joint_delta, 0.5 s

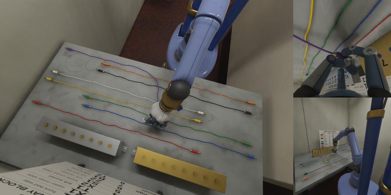R joints 3 19 -3 100 -13 40 -1, 589 -90 45, 35 -19 -92, 94 10 33, 18, tips 0 27 99, 12 0 130, -12 3 130. Torso joints 397. Base. Camera 706 -96 676, -34 -9 -94, -30 95 2

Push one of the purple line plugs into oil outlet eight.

R590325530725673446304485i492500495m508499496
